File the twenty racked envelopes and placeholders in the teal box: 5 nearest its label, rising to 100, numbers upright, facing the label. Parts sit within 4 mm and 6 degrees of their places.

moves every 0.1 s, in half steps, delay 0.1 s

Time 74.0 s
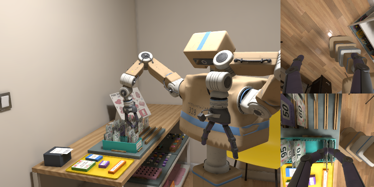C510 R483622649514598511591492460000t500495645i500506646e508521670 L561588469500600500453500588126t500575646i500426647e609516443

R503524503
R503510500
hold
hold
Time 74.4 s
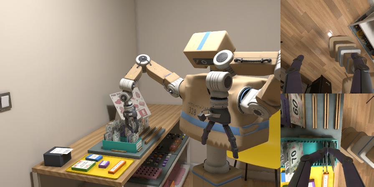C510 R483628649514598511591491460000t500495645i500506646e505524670 L561588469500600500453500588126t500575646i500426647e609516443

hold
Rt500518490i500472483
R503494500t500506497i500490495
R503486500t500499500i500501500
R503474503t500497500i500503500
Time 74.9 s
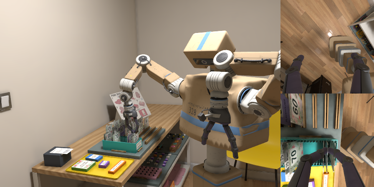C510 R483628649514598511591492460000t500495645i500507646e505524670 L561588469500600500453500588126t500575646i500426647e609516443

R505458520t500495500i500504500
R509448543501500501500t500492500i500507500
R515462573t500493500i500506500
R519484599503500500500i500504500e551492532
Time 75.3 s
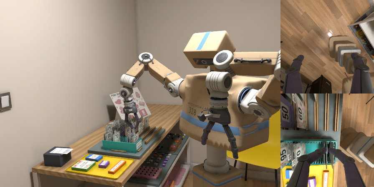C510 R484621653513599511591492460005t500489645i500511646e511521673 L561588469501600500453500588126t500575646i500426647e609516443

R518498613
R518498616
R520498611t500500501
R521500613
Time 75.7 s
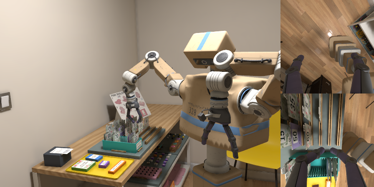C510 R487619674513599511591492460014t500485645i500515646e522520680 L561588469500600500453500588126t500575646i500426647e609516443

R520508611506498500500
R518520600
R513534569
R507542532
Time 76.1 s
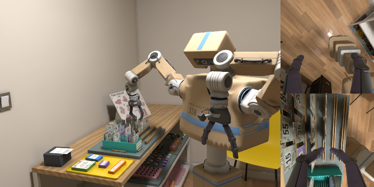C510 R491622696514598512591492460014t500485646i500515646e527521683 L561588469500600500453500588126t500575646i500426647e609516443

R504534507
R503520500
R501506499
hold
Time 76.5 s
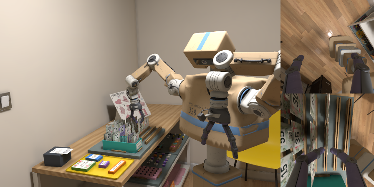C510 R492629701514598513592492460014t500485646i500515646e525525685 L561588469500600500453500588126t500575646i500426647e609516443

hold
Rt500506500i500496500
hold
Rt500506499i500496500
Rt500506500i500496500
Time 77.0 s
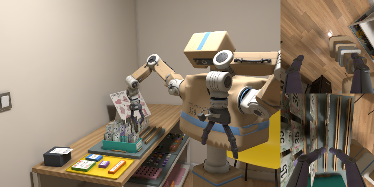C510 R492629701513598513592493460007t500489646i500513646e525525685 L561588469500600500453500588126t500575646i500426647e609516443

Ri500496500
Ri500496500
Ri500499500
R503496500t500510495i500486493
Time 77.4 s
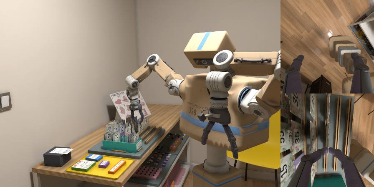C510 R492629701513598513592493460000t500494647i500509647e525525685 L561588469500600500453500588126t500575646i500426647e609516443

R503488500t500519489i500473484
R503472500t500525483i500465475
R502450496t500524485i500466477
R500422494i500465477
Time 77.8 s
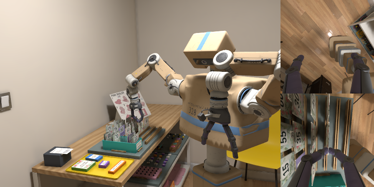C510 R492626701513598513592493460000t500497645i500508645e526524684 L561588469501600500453500588126t500575646i500426647e609516443

R492412483499502501500
R474416462496502501500
R456430440493500501500
R444448424493500501500
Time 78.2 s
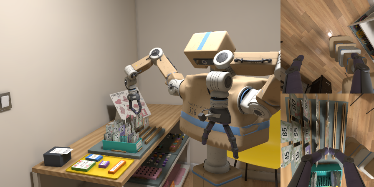C510 R488609695512599512591493460000t500497645i500508645e528515680 L562588469500600500453500588126t500575646i500426647e609516443

R441458416491500502500
R442464415491500502500
R439464412493500504500
R439466412493500504500
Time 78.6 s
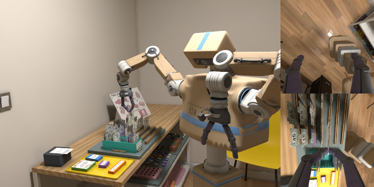C510 R475601678511599507592493460000t500497645i500508645e521512673 L561588469500600500453500588126t500575646i500426647e609516443

R443474419493500504500
R455484435
R468490453
R482496471
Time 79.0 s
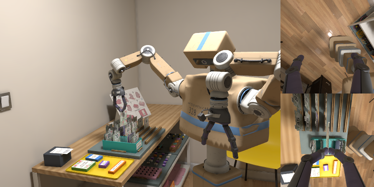C510 R464597663510599504592493460000t500497645i500508645e512510664 L561588469500600500453500588126t500575646i500426647e609516443

R491496484
hold
R500496497
hold
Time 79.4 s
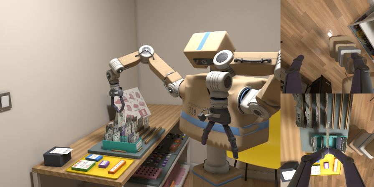C510 R461597660509600504592493460000t500497645i500508645e510510661 L561588469500600500453500588126t500575646i500426647e609516443

hold
hold
R495502486496500501500
R487510468494500503500
R483528454494500503500
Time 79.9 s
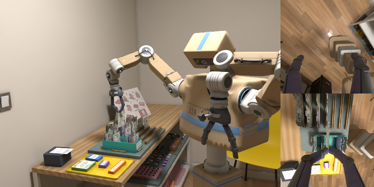C510 R461597659509600502592493461000t500497645i500508645e509511661 L561588469500600500453500588126t500575646i500426647e609516443

R481544449494500503500
R486552461494500503500
R494552476
R499540490
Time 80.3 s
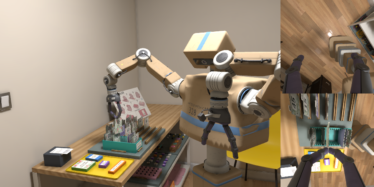C510 R456606650508600499592492461000t500497645i500508645e504516661 L561588469500600500453500588126t500575646i500426647e609516443

R503526497
R504516502503500500500
R503512500509500498500
R498512491514500495500
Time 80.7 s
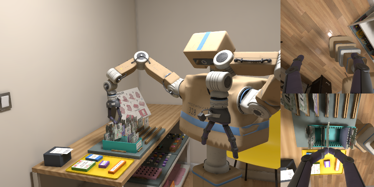C510 R456613649508600499592493461000t500497645i500508645e502519662 L561588469500600500453500588126t500575646i500426647e609516443

R495516480519500494500
R494526476520500493500
R497538479516500494500e459528448
R499544487509500498500e466538474
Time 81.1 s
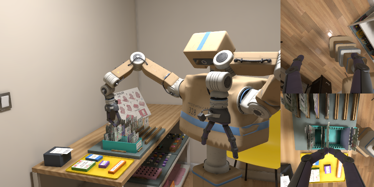C510 R455617646512599511591493460000t500497645i500508645e495520651 L561588469500600500453500588126t500575646i500426647e609516443

R502546496
R503536500
R503524500
R503510500
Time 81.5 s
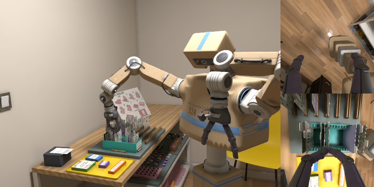C510 R454626645514598515591493460000t500497645i500508645e490526649 L561588469500600500453500588126t500575646i500426647e609516443

hold
hold
hold
Rt500512494i500481490
R501492499t500501500i500499500
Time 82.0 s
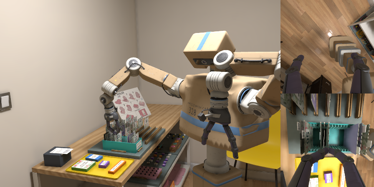C510 R455628645514598515591493460000t500497645i500508645e490527649 L561588469500600500453500588126t500575646i500426647e609516443

R501484499t500498500i500502500
R503474503t500496500i500504500
R513458518t500491500i500506500
R525446540t500490500i500507500
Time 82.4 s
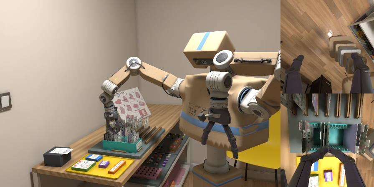C510 R454626645513598515591493460000t500494646i500511646e491526649 L561588469500600500453500588126t500575646i500426647e609516443

R541460566t500493500i500503500
R552482588
R559496601
R561500604i500499501
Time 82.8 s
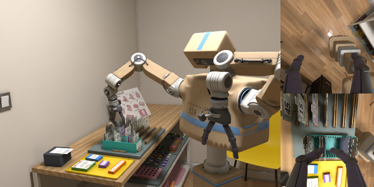C510 R461619657513598514591494460014t500485646i500516646e499521660 L562588469500600500453500588126t500575646i500426647e609516443

R560500599
R560498599500500497500
R560496599
R559496601
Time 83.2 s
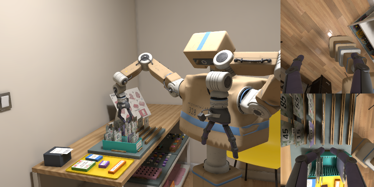C510 R474619678514598513591493460014t500485646i500515647e511522674 L561588469500600500453500588126t500575646i500426647e609516443

R560498599501500501500
R560496599
R560496599
R559496601
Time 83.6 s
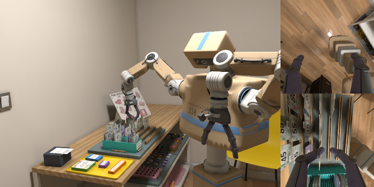C510 R486619698513598512591493460014t500485646i500515647e523521682 L561588469500600500453500588126t500575646i500426647e609516443

R560498602
R560500599
R559506598
R555516591
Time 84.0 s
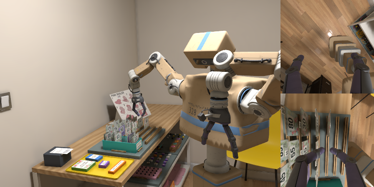C510 R498620719514598512591492460014t500485646i500515647e529522685 L561588469500600500453500588126t500575646i500426647e609516443

R538532560
R518542526
R504534504
R501520499
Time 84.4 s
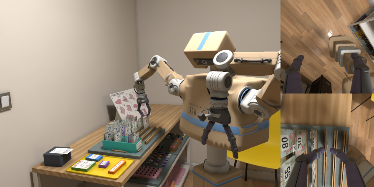C510 R505626732514598512591492460014t500485646i500515647e530527688 L561588469500600500453500588126t500575646i500426647e609516443

hold
R501500499500500500500
hold
hold
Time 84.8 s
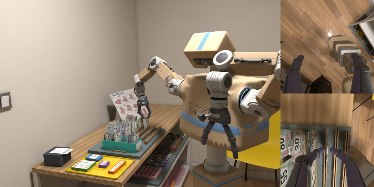C510 R505629732514598513591493460014t500485646i500515647e530529689 L561588469500600500453500588126t500575646i500426647e609516443

Rt500504501i500494500
R504496499
Rt500504500i500494499
Rt500506500i500494500
